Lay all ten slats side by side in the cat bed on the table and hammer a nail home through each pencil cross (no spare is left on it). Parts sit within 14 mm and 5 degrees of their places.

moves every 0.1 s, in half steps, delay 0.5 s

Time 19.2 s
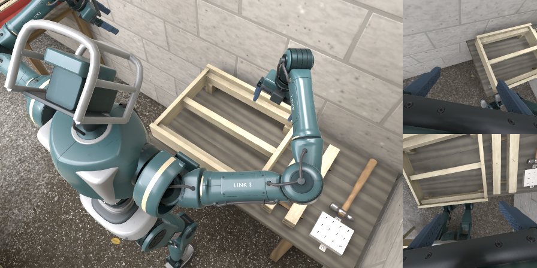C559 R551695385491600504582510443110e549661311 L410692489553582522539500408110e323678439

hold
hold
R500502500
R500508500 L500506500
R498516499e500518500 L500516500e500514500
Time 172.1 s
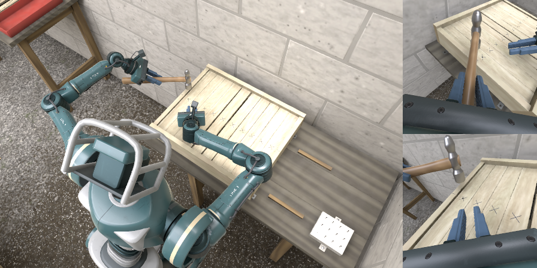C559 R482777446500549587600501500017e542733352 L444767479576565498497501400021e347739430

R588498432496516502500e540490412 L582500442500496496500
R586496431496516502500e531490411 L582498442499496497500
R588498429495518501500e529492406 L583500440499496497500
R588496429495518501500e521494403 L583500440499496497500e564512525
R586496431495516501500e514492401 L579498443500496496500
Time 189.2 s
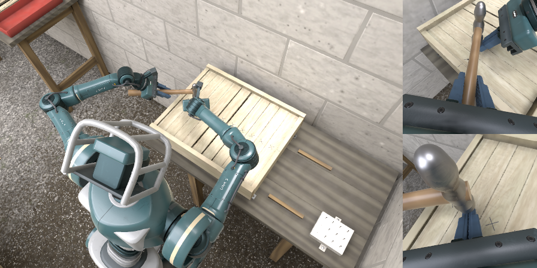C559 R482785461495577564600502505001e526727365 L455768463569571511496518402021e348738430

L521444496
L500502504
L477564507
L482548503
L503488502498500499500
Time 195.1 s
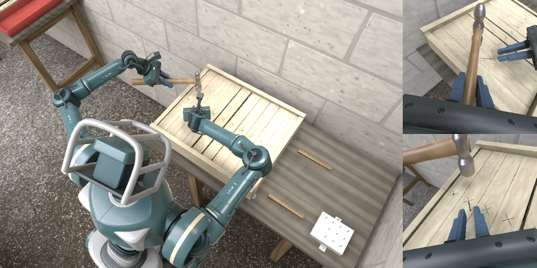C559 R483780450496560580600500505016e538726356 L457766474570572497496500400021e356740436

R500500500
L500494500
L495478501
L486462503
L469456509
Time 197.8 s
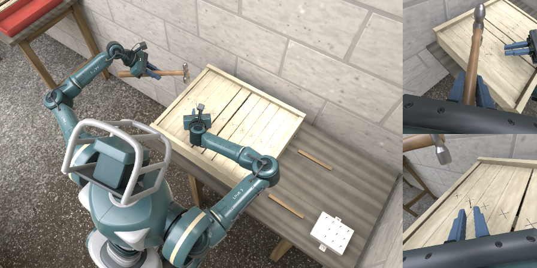C559 R483777446495549587600500505016e542731352 L445756477570571497497500400021e350737433

B504535500
B504536500
B504535500
B504533501
B504530501
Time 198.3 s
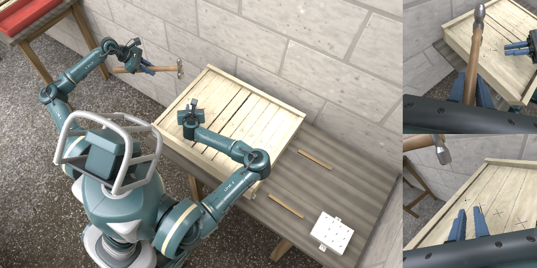C559 R474777455495549587600500506016e532731362 L436756486570571497497500400021e340737442

B503526501
B503521500
B502515500
B501509500
hold
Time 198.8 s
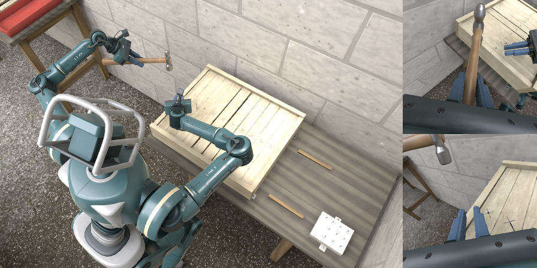C559 R461777468495549587600500506016e519731375 L422756499570571498497500400021e327737455

hold
hold
hold
hold
R502498497490486494500
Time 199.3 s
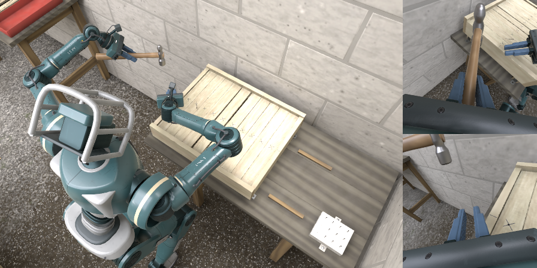C559 R454777474495549587600500506016e513731380 L415756505570571498497499400021e321737460

R504496493480470490500
R507492492477464488500
R505494489476466490500e475394494
R505494489476468490500e456384499 L498498499
R507492492480472490500e458412500
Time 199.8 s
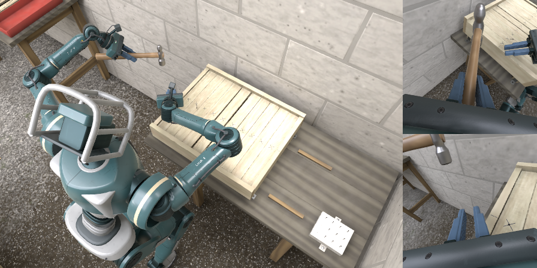C559 R454777473492551586600499510016e514728379 L416756505570571498497500400021e321737459

R508492495485476491500e482466499
R506494494484476492500e514518497
R503496490480472490500e529552499
R507498485475464487500e525566506
R510496483472456485500e507554516
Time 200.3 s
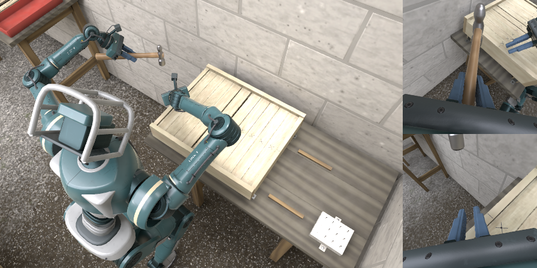C559 R456775471475568568592495539016e508704378 L415756505570571498497500400021e321737459

R513494482474448484500e494540522
R512494484481444486500e483524525
R516498486488442486500
R517500487494442487500
R518502485497442486500
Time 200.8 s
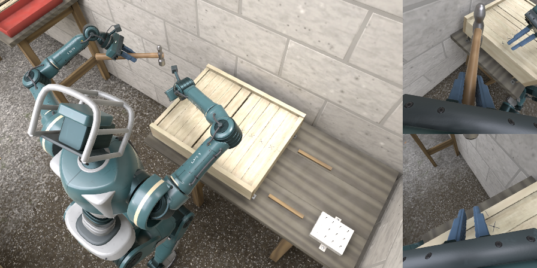C559 R458774469466583544576497565016e511714379 L415756505570571498497500400021e321737459

R520502486497442486500
R522502487495442485500 L500496500
R521502489495442485500
R521502489499442486500
R522502490504442486500
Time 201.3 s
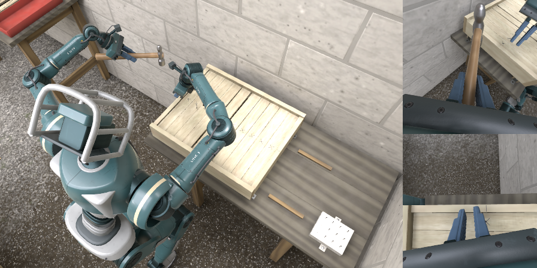C559 R462773465461591515533498594016e507720385 L415756505570571498497500400021e321737459

R522502490506442487500
R521502492506442487500
R523502493506442487500
R525500494506442487500
R523500493507442488500
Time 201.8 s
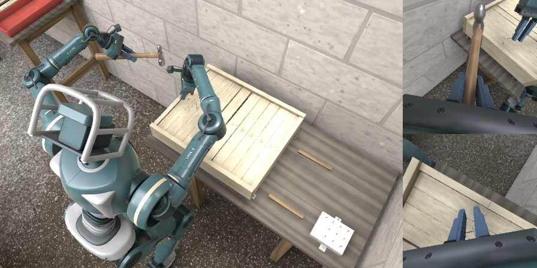C559 R468774462470595495480499598016e499721391 L415756505570571498497500400021e321737459

R522500495509442489500
R522500495512442491500
R521502496511442493500
R521502496511442493500e517490487
R518502497513442494500e520488486
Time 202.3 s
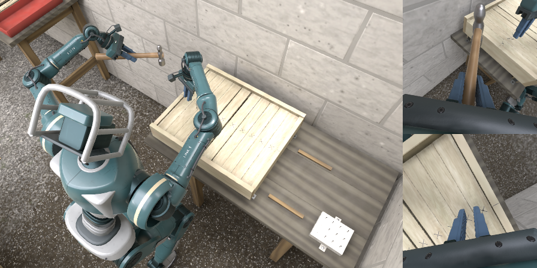C559 R474774460485598488433499574016e496720392 L415756505570571498497500400021e321737459

R515502498512444496500
R513506498510452495500
R511516497507470497500
R508522498503486499500
R505516499
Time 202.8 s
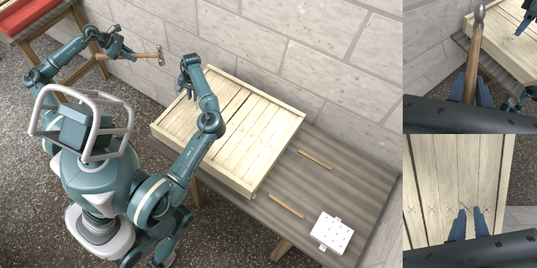C559 R479775459497600495405499530016e501718389 L415756505570571498497500400021e321737459

hold
hold
R500514500
R498528499
R498534499
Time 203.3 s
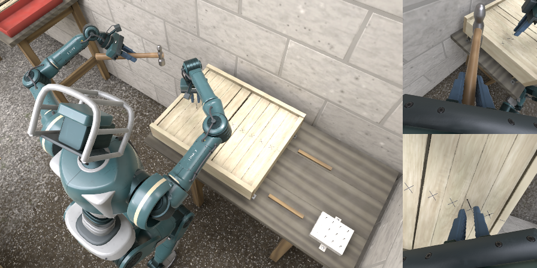C559 R482778459500600500400500505016e504720387 L415756505570571498497500400021e321737459

R498528499
R500522500
R500516500
R500508500
hold
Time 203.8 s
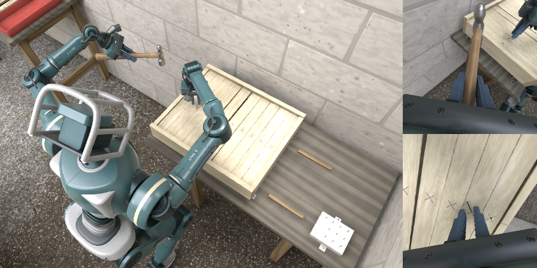C559 R482783458500600500400500505016e505722387 L415756505570571498497500400021e321737459

hold
R500504500
R500506500
R500506500
hold
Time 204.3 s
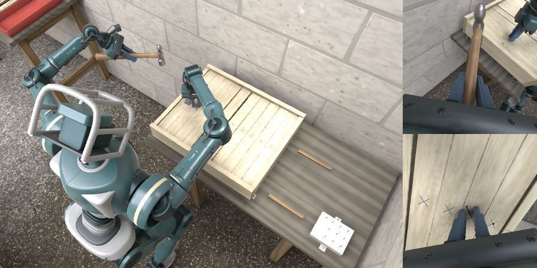C559 R482787459500600500400500505016e505724387 L415756505570571498497500400021e321737459

hold
R500502500
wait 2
R500500500500500500494
hold
R500500500500500500494
R501502498501500498497
hold
R501500498500500500497
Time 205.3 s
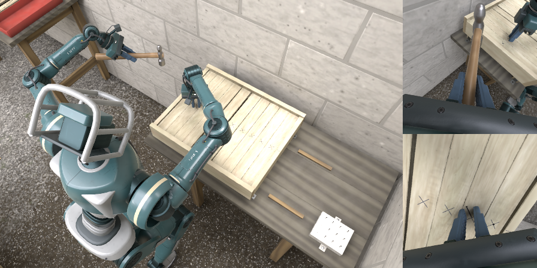C559 R482787459500600500400500505016e505724387 L415756505570571498497500400021e321737459

hold
hold
R500480500
R500460500
R500446500
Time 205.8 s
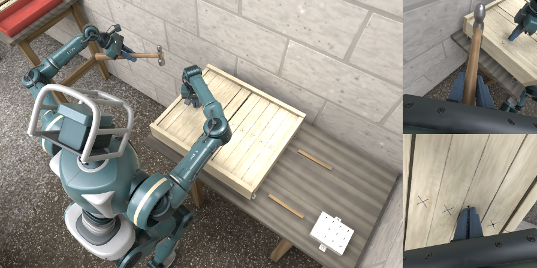C559 R482787458500600500400500505001e505724387 L415756505570571498497500400021e321737459

R500450500
R500468500
hold
hold
hold
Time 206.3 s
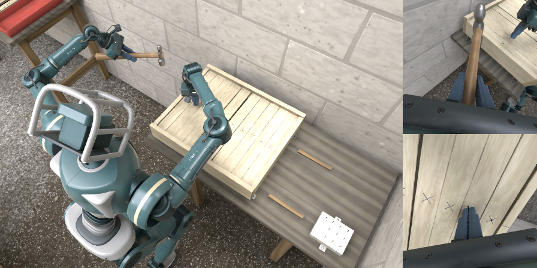C559 R482781458500600500400500505001e504721387 L415756505570571498497500400021e321737459

B500498500
B499494500
B498488500
B498481500
B497475499
R501500498 B497471499
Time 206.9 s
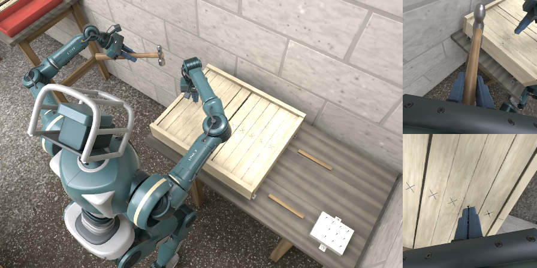C559 R482777458500600500400500505001e504719387 L416756505570571498497500400021e321737459

B496468499
B496465500
B495464500
B496465499
B496466499
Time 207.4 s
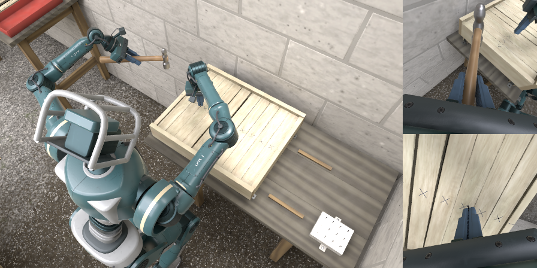C559 R490777451500600500400500505001e512719379 L423756497570571497497500400021e329737452

B496469499
B496473500
B497478500
B498483500
B499490499
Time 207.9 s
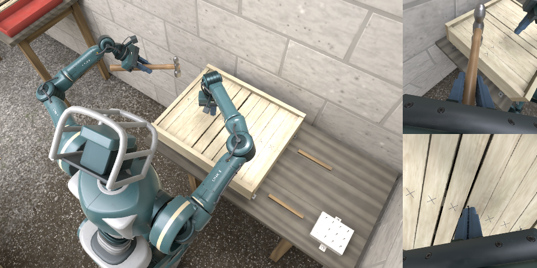C559 R504777438500600500400500506001e526719366 L437756484570571497497500400021e343737439

hold
hold
hold
hold
hold
